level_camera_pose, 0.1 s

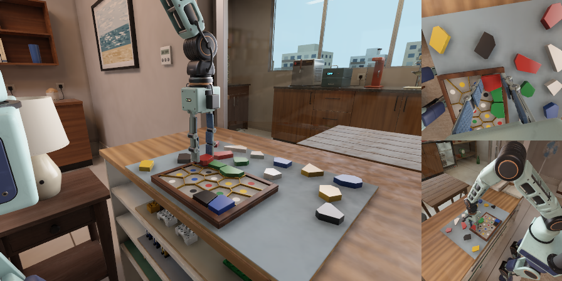R -27 210 596, 0 100 0, 65 0 76, 49. Base. Camera 271, -1 29 96, 100 2 0
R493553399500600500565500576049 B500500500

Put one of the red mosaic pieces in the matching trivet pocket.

R493554399500600500565500576040
